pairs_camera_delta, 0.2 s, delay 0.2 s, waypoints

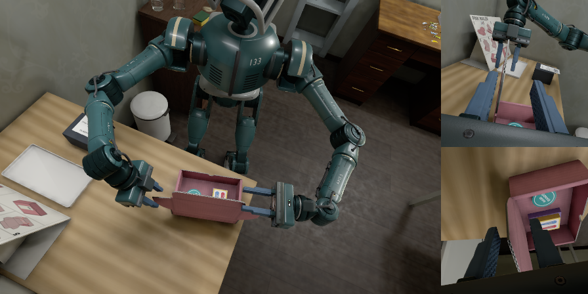R -186 143 660, 33 53 78, 13 -85 51, 37. L 70 138 609, -98 -17 -3, 13 -85 51, 40. Base. Camera 1632, 12 -49 -86

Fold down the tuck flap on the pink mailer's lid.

R: position x=+0 y=+0 z=-1 rotation rx=+0.2 ry=+0.0 rz=-0.2 grip=-8 | L: position x=-13 y=-2 z=+0 grip=-8 | base forward=+0 left=+0 turn_left=+0.0
